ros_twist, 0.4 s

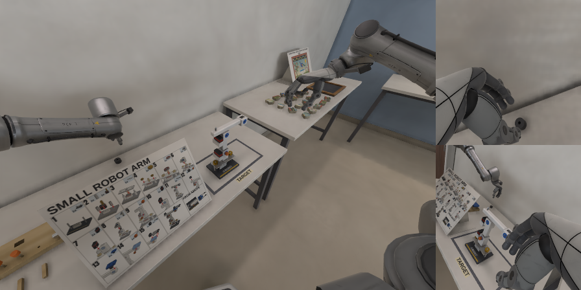R 621 -432 351, -9 26 -96, 50 85 18, 38, tips 14 23 134, 25 78 135, 7 77 136, -11 43 72. L 803 337 159, 4 0 -100, -74 -68 -3, 41, tips 14 -22 134, 25 -79 135, 7 -79 135, -11 -43 71. Base. Camera 139 -18 633, 74 -15 -66, -20 -98 0

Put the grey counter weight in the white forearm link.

right_twist: {linear: {x: 0.000, y: 0.000, z: 0.000}, angular: {x: 0.00, y: 0.00, z: 0.00}}
right_gripper: {position: 0.038}
right_thumb: {thumb_x: 0.000, thumb_y: 0.000, thumb_z: 0.000}
right_index: {index_x: 0.000, index_y: 0.000, index_z: 0.000}
right_middle: {middle_x: 0.000, middle_y: 0.000, middle_z: 0.000}
right_ring: {ring_x: 0.000, ring_y: 0.000, ring_z: 0.000}
left_twist: {linear: {x: 0.031, y: 0.121, z: -0.137}, angular: {x: 0.04, y: 0.04, z: 0.08}}
left_gripper: {position: 0.041}
left_thumb: {thumb_x: 0.000, thumb_y: 0.000, thumb_z: 0.000}
left_index: {index_x: 0.000, index_y: 0.000, index_z: 0.000}
left_middle: {middle_x: 0.000, middle_y: 0.000, middle_z: 0.000}
left_ring: {ring_x: 0.000, ring_y: 0.000, ring_z: 0.000}
cmd_vel: {linear: {x: 0.000, y: 0.000}, angular: {z: 0.000}}
